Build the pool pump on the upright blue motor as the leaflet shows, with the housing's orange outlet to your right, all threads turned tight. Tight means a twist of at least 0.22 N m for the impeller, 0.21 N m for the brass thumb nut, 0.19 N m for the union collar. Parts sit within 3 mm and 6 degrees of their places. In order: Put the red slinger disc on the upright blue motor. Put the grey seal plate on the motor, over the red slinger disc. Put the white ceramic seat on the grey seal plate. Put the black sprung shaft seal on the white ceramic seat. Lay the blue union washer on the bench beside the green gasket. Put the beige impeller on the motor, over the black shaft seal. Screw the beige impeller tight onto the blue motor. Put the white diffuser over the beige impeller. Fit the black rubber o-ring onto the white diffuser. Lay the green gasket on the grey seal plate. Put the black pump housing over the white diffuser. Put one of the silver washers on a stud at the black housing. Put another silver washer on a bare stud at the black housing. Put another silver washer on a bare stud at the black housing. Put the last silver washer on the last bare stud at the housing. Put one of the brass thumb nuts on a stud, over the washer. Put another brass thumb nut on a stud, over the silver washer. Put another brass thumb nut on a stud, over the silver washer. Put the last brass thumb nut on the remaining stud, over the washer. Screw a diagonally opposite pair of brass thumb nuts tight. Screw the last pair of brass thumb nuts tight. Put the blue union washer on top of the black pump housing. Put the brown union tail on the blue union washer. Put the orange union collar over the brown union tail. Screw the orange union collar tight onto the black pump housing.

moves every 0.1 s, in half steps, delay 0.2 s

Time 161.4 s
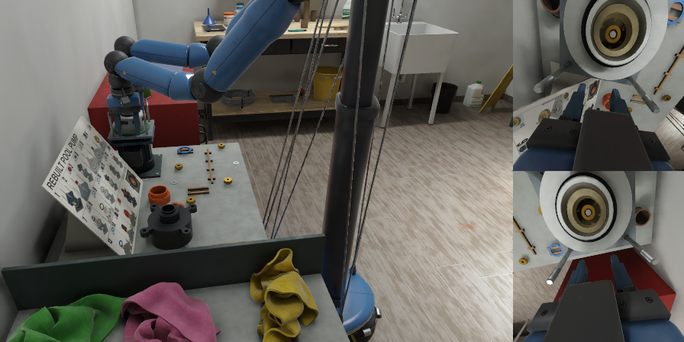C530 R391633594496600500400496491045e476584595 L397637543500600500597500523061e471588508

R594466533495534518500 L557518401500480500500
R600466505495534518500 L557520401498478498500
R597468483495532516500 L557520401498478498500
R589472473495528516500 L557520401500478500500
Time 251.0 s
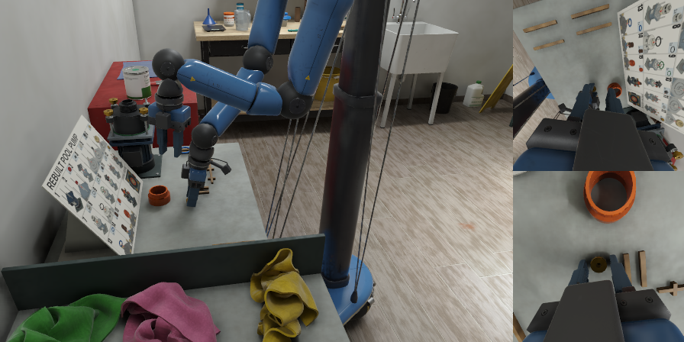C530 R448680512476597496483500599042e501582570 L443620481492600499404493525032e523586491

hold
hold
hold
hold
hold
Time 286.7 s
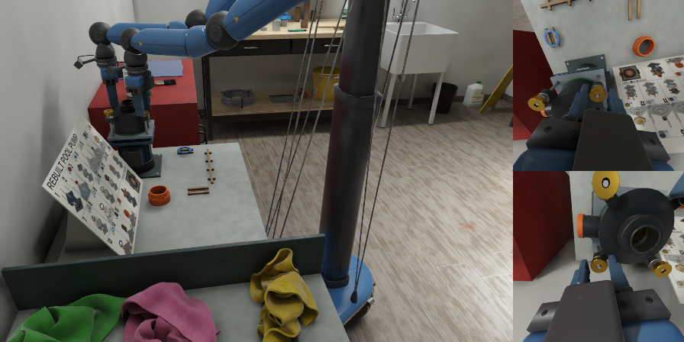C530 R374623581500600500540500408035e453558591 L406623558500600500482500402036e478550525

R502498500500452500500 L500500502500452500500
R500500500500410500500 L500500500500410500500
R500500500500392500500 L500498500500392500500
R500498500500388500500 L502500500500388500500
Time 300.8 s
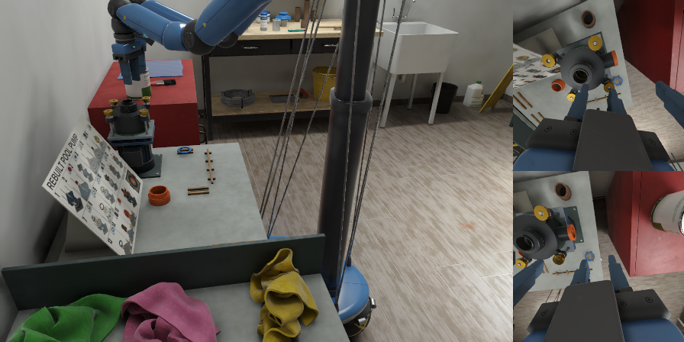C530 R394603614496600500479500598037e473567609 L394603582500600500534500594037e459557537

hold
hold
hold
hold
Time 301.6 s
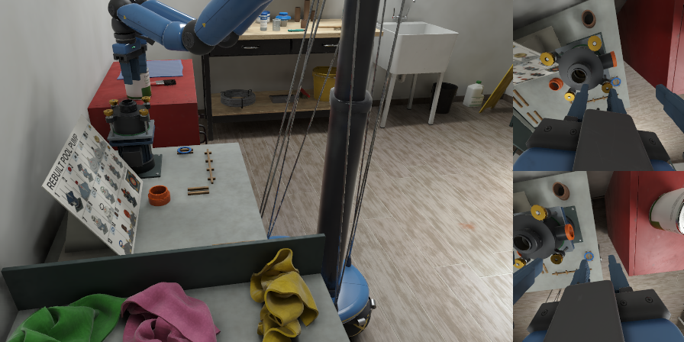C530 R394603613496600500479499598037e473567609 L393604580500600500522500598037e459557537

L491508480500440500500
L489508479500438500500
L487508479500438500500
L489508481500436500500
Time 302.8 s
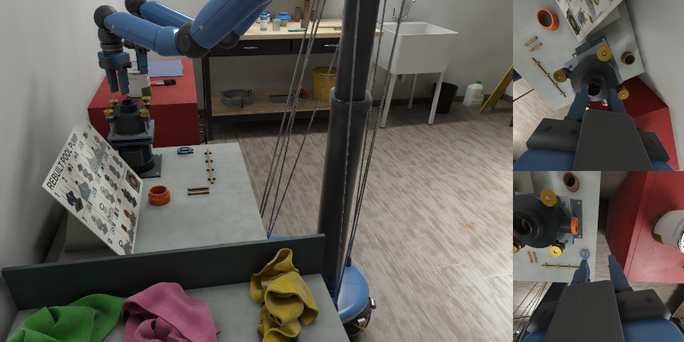C530 R395604610496600500449498586037e474568608 L385609566500600500407500536037e456558530

R507508480502438500500 L489508479500438500500
R507508478502438500500 L489506479500436502500
R507506478502436500500 L489508481500436502500
R507506480502436500500 L489508481500438500500
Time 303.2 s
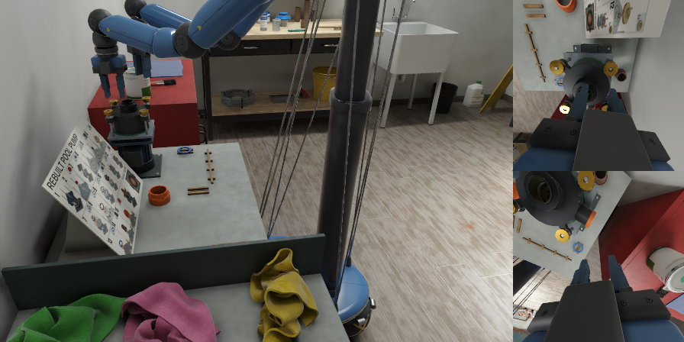C530 R396606605497600500415498553037e475569606 L383611561500600500401500488037e455558528

R505508480502438498500 L489508479500438500500
R505510480502438498500 L489508479500438500500
R505508480502438500500 L489508481500440500500
R507508480500438500500 L491508482500444500500
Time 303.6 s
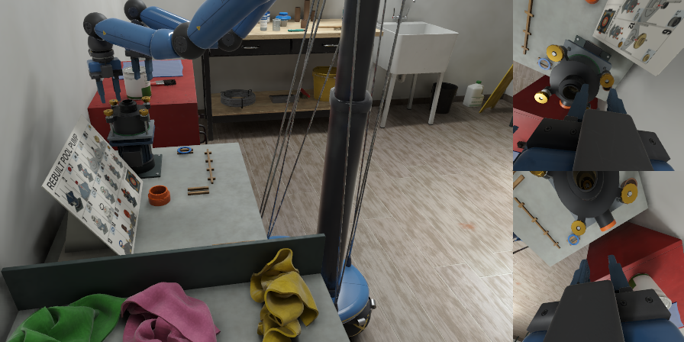C530 R398608601498600500400498507037e476570604 L380613557500600500418500443037e454557526

R507506478500438500500 L493512486500456500500
R507506478502438500500 L495512490500470500500
R505508480502438498500 L498506496498486500500
R505510480500438498500
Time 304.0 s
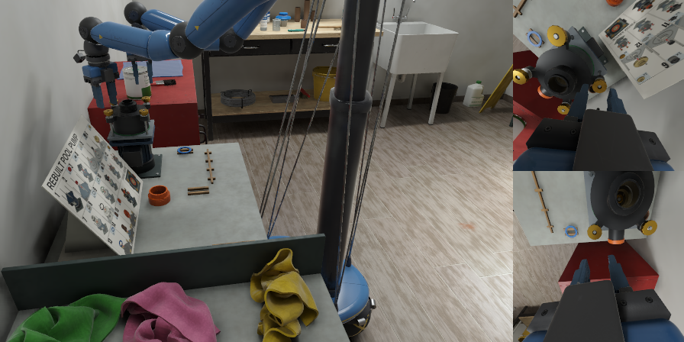C530 R399610596498600500408498460037e477571602 L378615554500600500441500419037e453557524

R505508480500438500500 L500500500500500500500
R507508480500436500500
R507508480500436500500
R507508480500438498500
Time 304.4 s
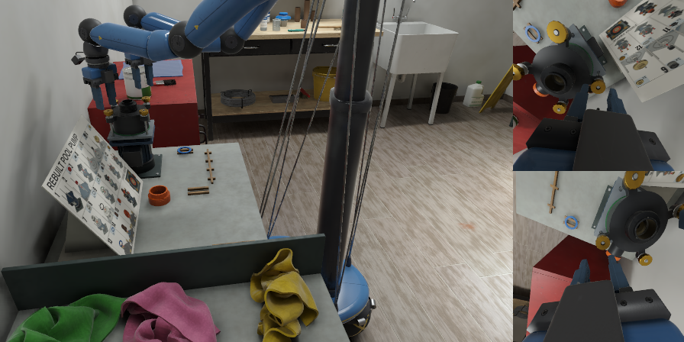C530 R400612592499600500438499422037e478571600 L378616554500600500443500418037e452556525

R507508480500442498500
R505508482500448500500
R503512486500458500500
R503512490500470500500
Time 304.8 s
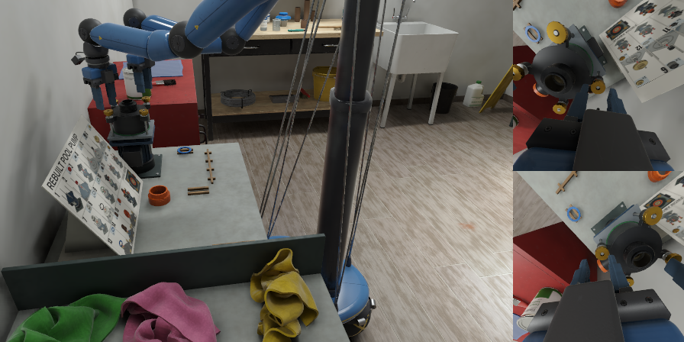C530 R401614587500600500478500403037e479572598 L378616553500600500443500418037e452556525

R502508496500484500500
hold
R500498500
hold
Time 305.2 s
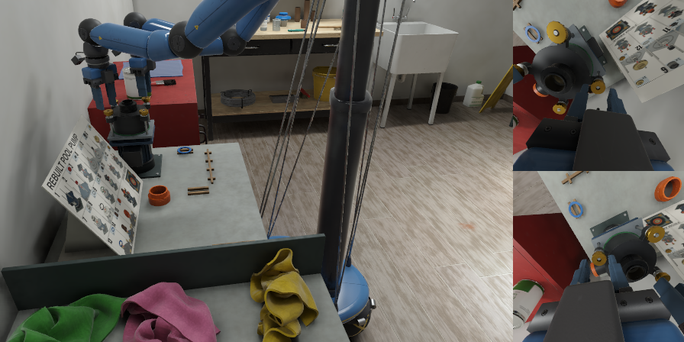C530 R402616586500600500492500400037e479572598 L378616553500600500443500418037e452556525

hold
hold
hold
L502498500
R502500500
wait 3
R502510498 L502512500
R502522498 L502524498
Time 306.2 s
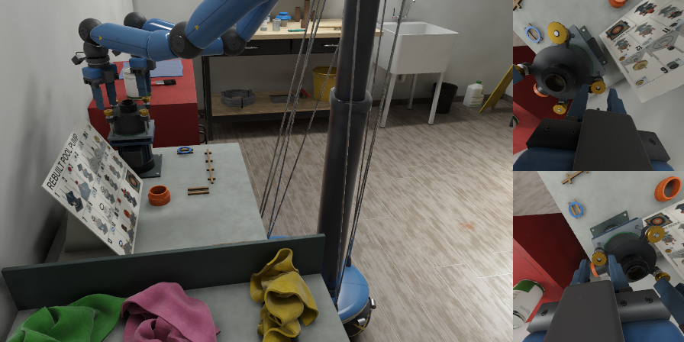C530 R402616586500600500492500400037e479572598 L378616553500600500443500418037e453557525

R500528498 L502526498
R500524500 L500522500
R500514500 L500514500
hold
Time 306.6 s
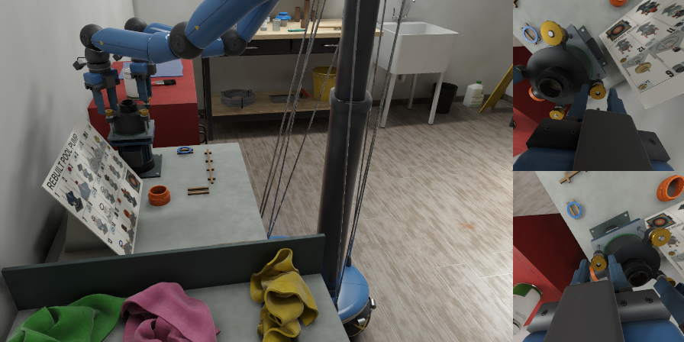C530 R402621585500600500492500400037e480572598 L378621553500600500443500418037e453557525

hold
hold
R502498500500500500478 L500500500500500502477
L500500500
L502498500500500500500
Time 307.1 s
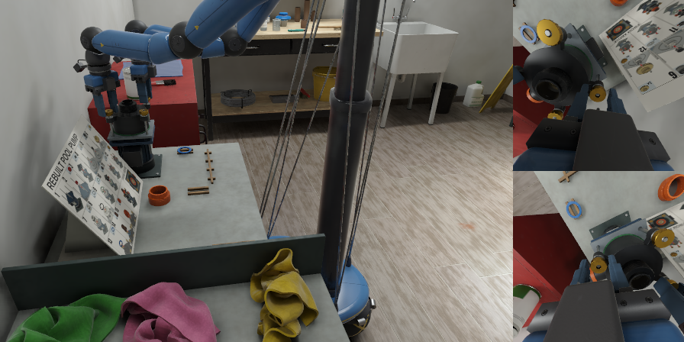C530 R402622585500600500492500400037e480572598 L378622553500600500443500418037e453557524

hold
L500498498
hold
R500500500500526500500 L500498498500526500500
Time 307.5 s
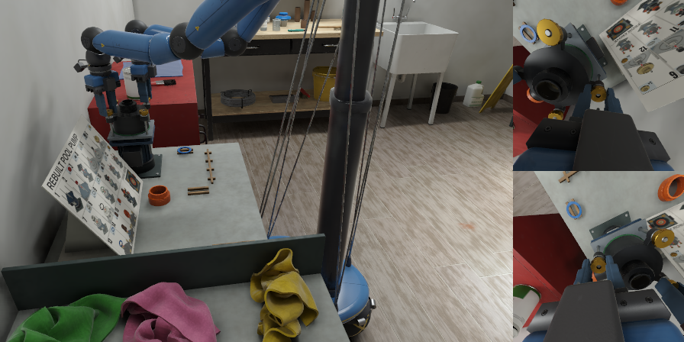C530 R402622586500600500492500400028e480572598 L378622553500600500443500418028e453557524

R500500500500574500500 L500498498500574500500
R500500500500606500500 L500498498500606500500
R500500500500616500500 L500498498500616500500
R500500500500618500500 L500498498500618500500
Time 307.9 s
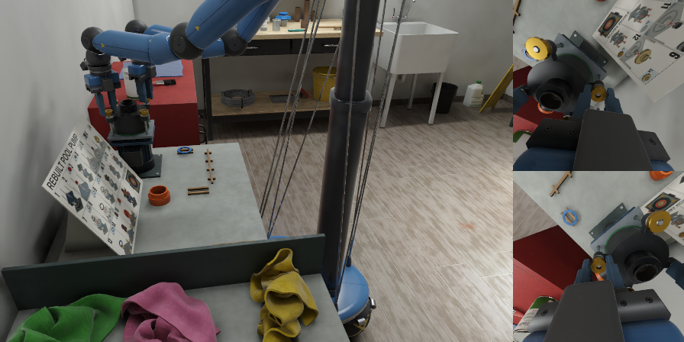C530 R402622585500600500447500415028e480572598 L379622553500600500412500453028e453557524

R500500500500616500500 L500498498500618500500
R500500502500616500500 L498498498500618500500
R502500502500616500500 L498498498500618500500
R502500502500618500500 L498498498500618500500
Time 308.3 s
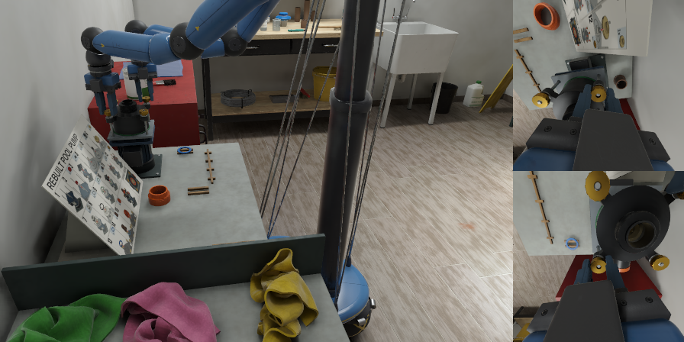C530 R402622585500600500401500488028e480572598 L379622554500600500408500539028e453557524

R502500500500618500500 L498498498500618500500
R502500500500616500500 L498498498500618500500
R502500500500616500500 L498498498500618500500
R502500500500616500500 L498498498500618502500
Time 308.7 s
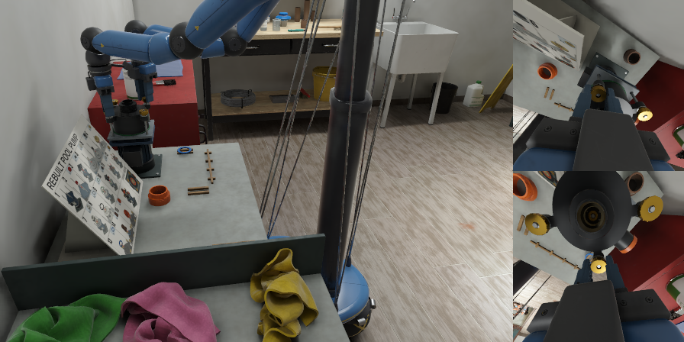C530 R401622585500600500429500570028e480572598 L379622553501600500473500596028e453557524

R504500500500618500500 L498498498500618502500
R504500500500618500500 L498498500500618500500
R504500500500616500500 L498498500500618500500
R504500500500616500500 L498498500500618502500
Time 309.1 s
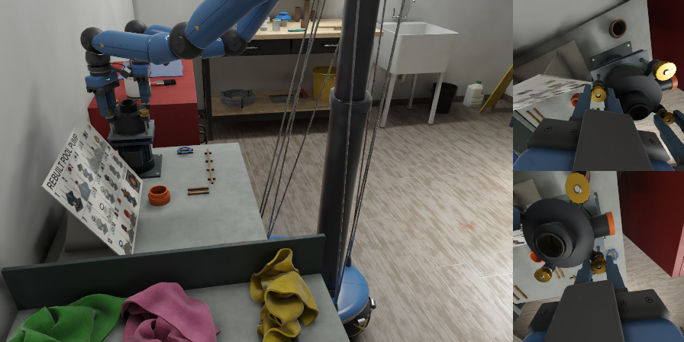C530 R401622586500600500510500600028e480572598 L379622553501600500558500582028e453557524

R504500500498618500500 L498498500502618502500
R504500498498618500500 L498498500502618500500
R502500498500618500500 L498498500500618500500
R502500498498616500500 L498498500500618500500
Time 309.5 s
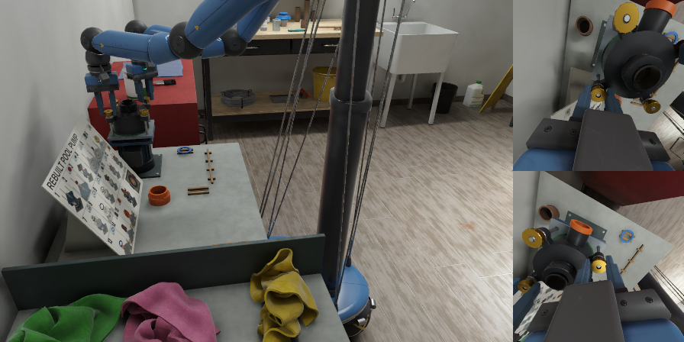C530 R401622586500600500584500555028e480572598 L379622553500600500600500506028e453557524

R502500498498616500500 L500498500500618500500
R502500498500616500500 L500498500500616500500
R502500498500616500500 L500498500500618500500
R502500498500618500500 L500498500500618500500
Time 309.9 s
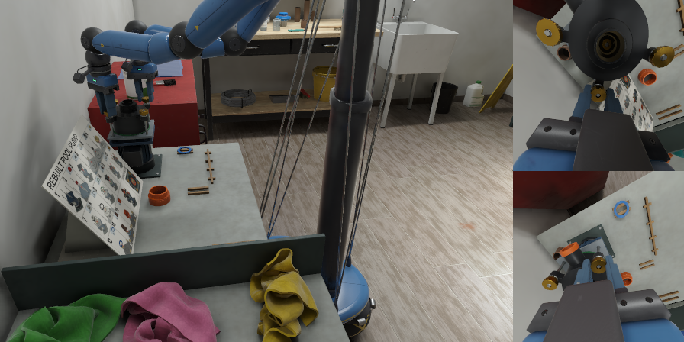C530 R402622586500600500595500470028e480572598 L378622553500600499567500426028e453557525

R502500498500618500500 L500498500500616500500
R500500498500590500500 L500498500500590500500
R500500498500542500500 L500498500500544500500
hold
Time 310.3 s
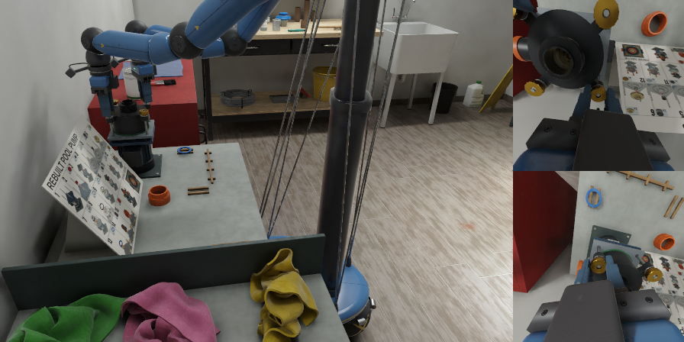C530 R402622586500600500543500410028e480572598 L378622553500600500493500400028e453557525

hold
R500500500500500500510 L500498498500500500510
R500500500500500500508 L500498498500500500508
hold
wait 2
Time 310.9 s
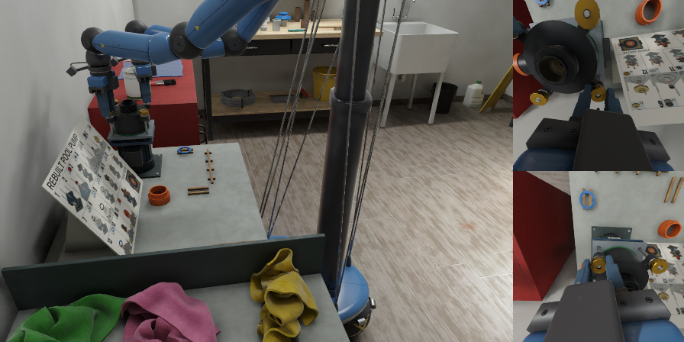C530 R402622586500600500539500408028e480572598 L378622553500600500487500401028e453557524

hold
R500498500500492502500 L502500500500492500500
R500498500500450502500 L502500502500450500500
R502500500500406500500 L502500502500406500500
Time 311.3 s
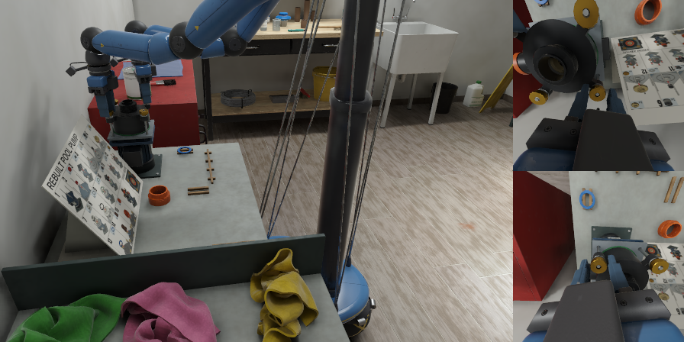C530 R402622586500600500540500408036e480573598 L378622553500600500488500401036e453557524

R502500500500388500500 L500500500500388500500
R502500500500384500500 L500500500500384500500
R500500500500382500500 L500498500500382500500
R500498500500384500500 L500498500500384500500
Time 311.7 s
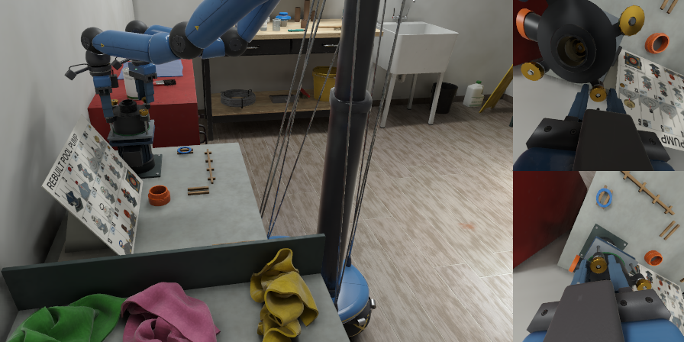C530 R402622586499600500589500455036e481573598 L378622553500600500555500416036e453556525

R500498500500384500500 L500498500500384500500
R502500500500384500500 L502500500500384500500
R502500500502384500500 L502500500500382500500
R500498500502382500500 L500500500500382500500
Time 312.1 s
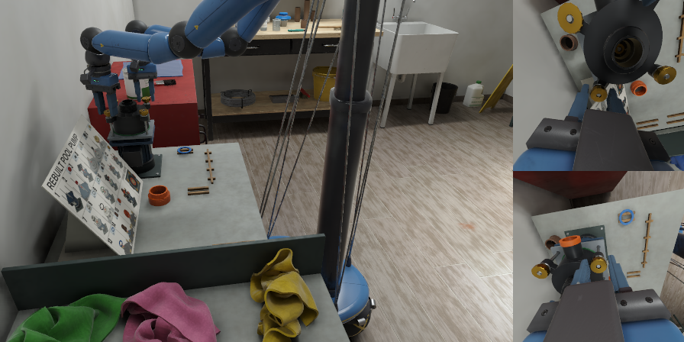C530 R402622586500600499591500541036e480573598 L378622553500600500599500490036e452556525

R500498498500382500500 L500498500500384500500
R500500500500382500500 L500498500500384500500
R500500500500384500500 L502500500500384500500
R502500500500384500500 L502500500500382500500
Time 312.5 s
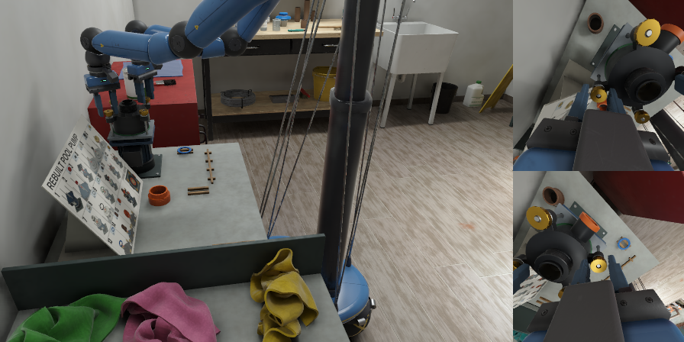C530 R402622585500600500525500597036e480573598 L378622553500600500570500571036e452556524

R502498500500384500500 L500498500500382500500
R500498500502384500500 L500498500500384500500
R500498500502384500500 L500500500500384500500
R500500500500382500500 L502500500500384500500
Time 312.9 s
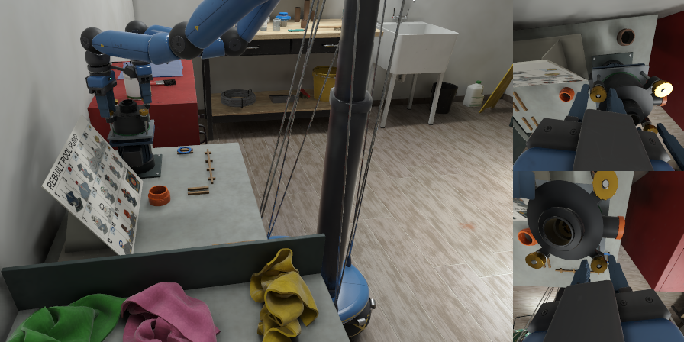C530 R402622586500600500441500580036e480572598 L378622553500600500488500599036e453556524

R500500500500382500500 L500498500500384500500
R502500500500384500500 L500500500500382500500
R502498500500384500500 L500500500500382500500
R500498500500382500500 L502500500500384500500
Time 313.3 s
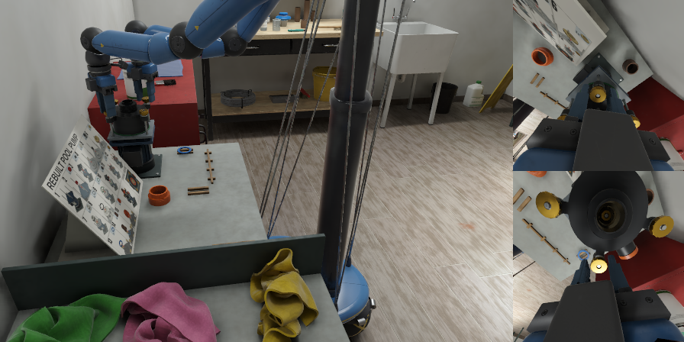C530 R402622586500600500400500504036e480572598 L378622553500600500416500554036e452556524

R500500500500382500500 L500498500500384500500
R500500500500384500500 L500498500500382500500
R500500500500384500500 L500498500500382500500
R500498500500392500500 L502500500500392500500
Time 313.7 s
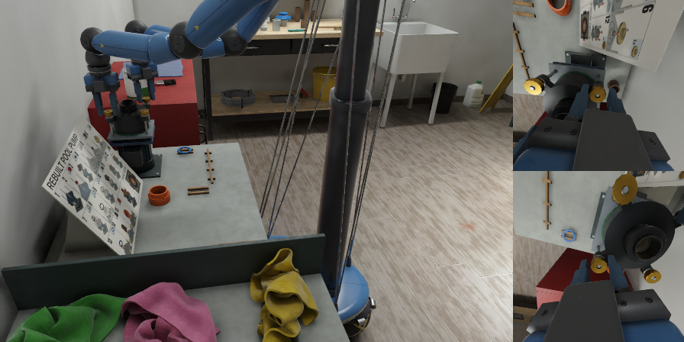C530 R402622586500600500434500425036e480572598 L378622553500600500405500468036e452556524

R502498500500432500500 L502500500500434500500
R502498500500476502500 L500500500500476500500
hold
R500500500
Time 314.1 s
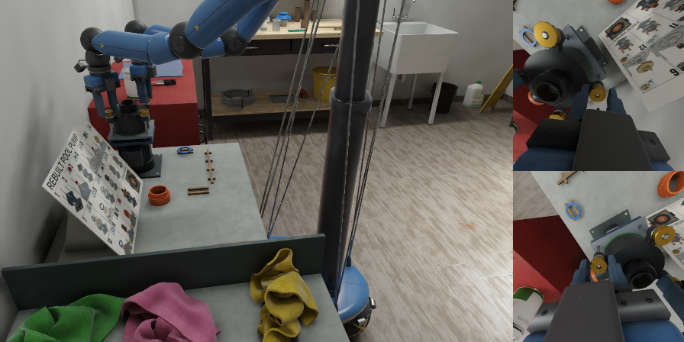C530 R402622586500600500492500400036e480573598 L378622553500600500443500418036e453556524

R500500500500500500479 L502498500498502500479
hold
hold
hold
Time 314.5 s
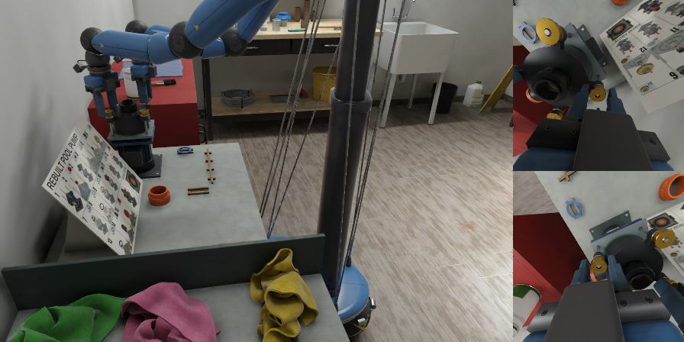C530 R402622586499600500492500400036e480573598 L378622553500600500443500418036e453556525

hold
hold
R502500500500510498500 L500500498500508502500
R502500500500550500500 L500500498500548502500
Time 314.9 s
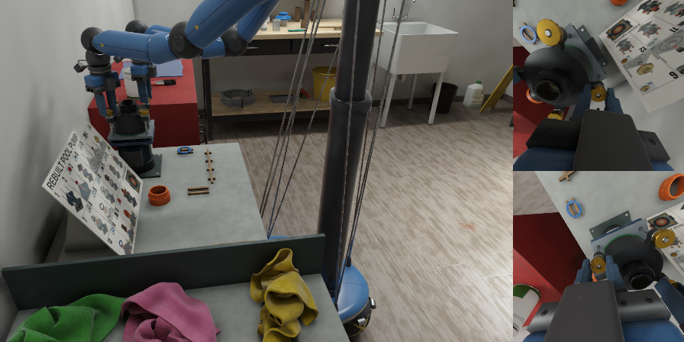C530 R402622586499600500492500400028e480573598 L379622553500600499443500418028e453556525

R502500500500594500500 L500500498500592500500
R502500500500612500500 L500500498500614500500
R502500500500616500500 L500500498500618500500
R502500500500618500500 L500500498500618500500
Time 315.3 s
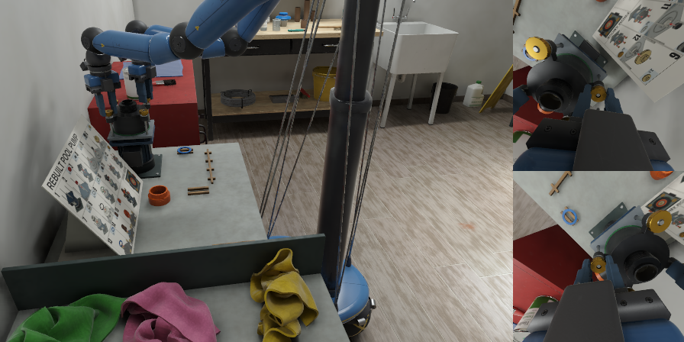C530 R402622586500600500447500415028e480573598 L379622553500600500412500453028e453557524

R502500500498618500500 L498500498500618500500
R502500500498618500500 L498500498500618500500
R502500500500616500500 L498500498500616500500
R502500500500616500500 L498500498500616500500
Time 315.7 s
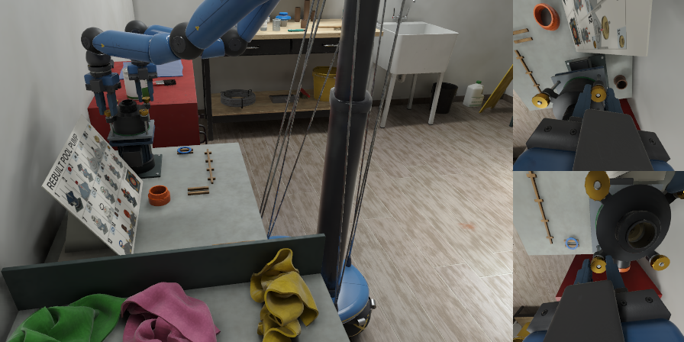C530 R402622585500600500401500489028e480572598 L379622553500600500408500540028e453557524

R502500500500616500500 L498500498500618500500
R502500500500618500500 L498500498500618500500
R502500500500618500500 L498500498500618500500
R502500500500616500500 L498500498500618500500
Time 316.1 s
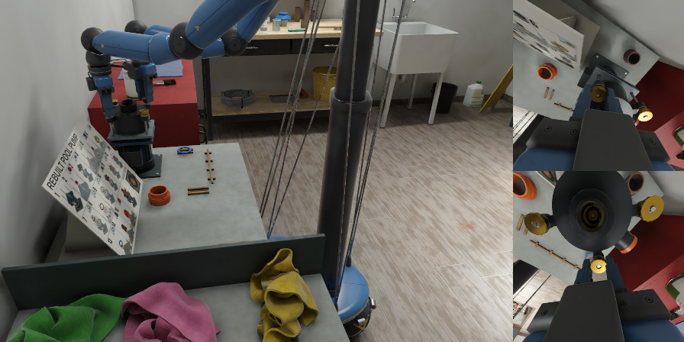C530 R401622586500600500437500577028e480572598 L379622553500600500484500599028e453557524

R502500500500616500500 L498500498500618500500
R502500500500618500500 L498500500500618500500
R502500500500618500500 L498500500500618500500
R502500500500618500500 L498500500500618500500
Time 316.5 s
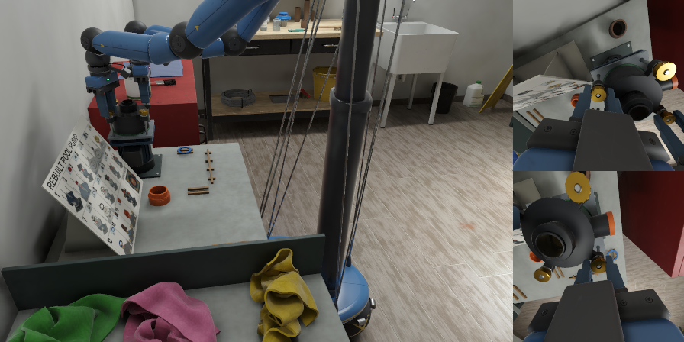C530 R401622586500600500509500600028e480572598 L379622553500600500558500581028e453556524

R502500500500618500500 L498500500500618500500
R502500498500616500500 L498500500500618500500
R502500498500616500500 L498500500500616500500
R502500498500616500500 L500500500500616500500
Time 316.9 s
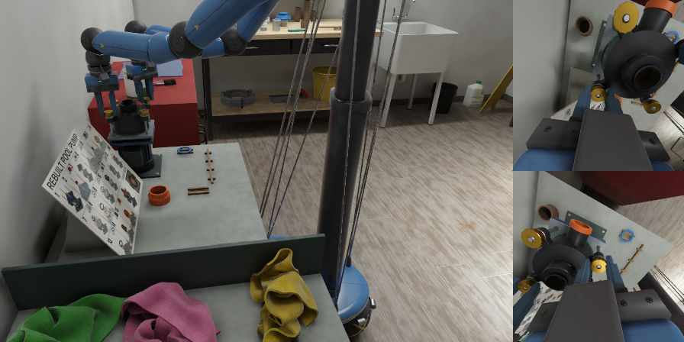C530 R402622586500600500584500555028e480572598 L379622553500600500600500506028e453556525

R502500498500618500500 L500500500500618500500
R502500498500618500500 L500500500500618500500
R502500498500616500500 L500500500500618500500
R502500500500616500500 L500500500500618500500
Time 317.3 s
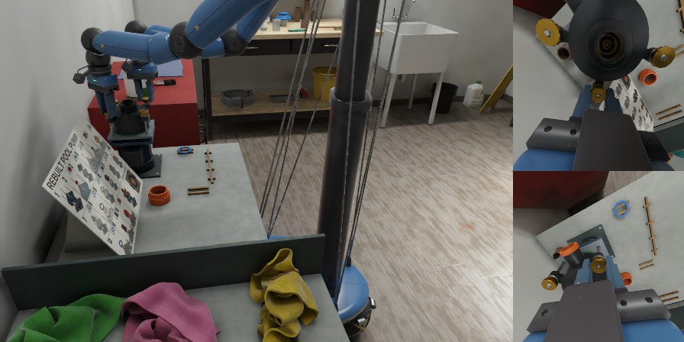C530 R402622586500600500595500469028e480572598 L379622553500600500567500426028e453557525

R502500500500610500500 L500500500500608500500
R502500500500568500500 L500500500500566500500
R500500500500524500500 L500500498500524500500
hold
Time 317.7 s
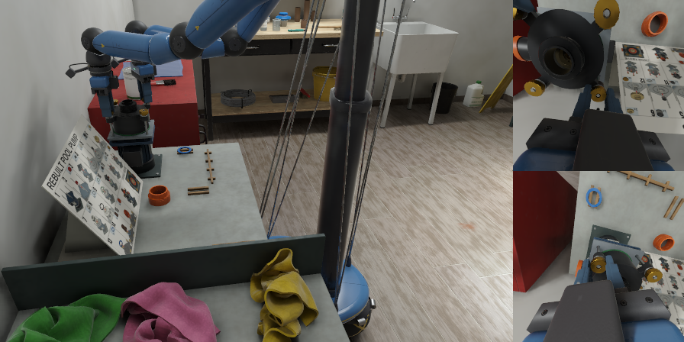C530 R402622586500600500543500410028e480573598 L378622553500600500492500400028e453557525

hold
R502500500500498500510 L500500498500500500510
R502500500500498500508 L500500498500500500508
hold
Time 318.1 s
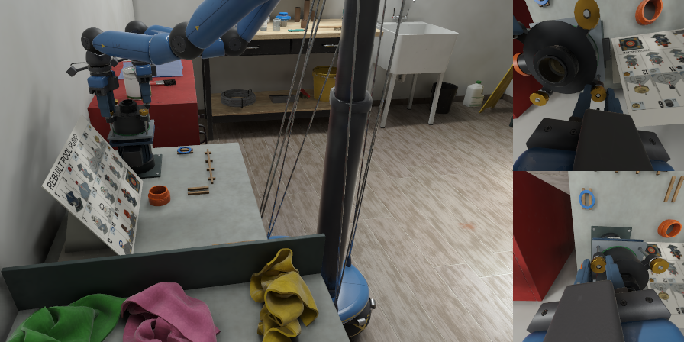C530 R402622586500600500539500408028e480572598 L378622553500600500487500401028e453557524

hold
hold
hold
R500500498500492500500 L500498502500490500500
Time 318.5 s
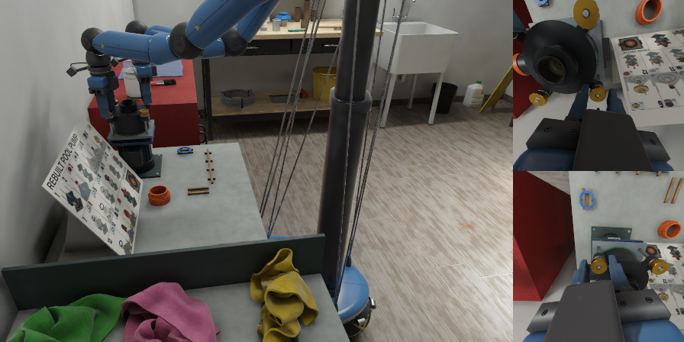C530 R402622586500600500539500408036e480573598 L378622553500600500487500401036e453557524

R500500500500452500500 L500498502500450500500
R500498500500408500500 L502500500500408500500
R500498500500388502500 L502500500500388500500
R500498500500384502500 L500498500500384500500
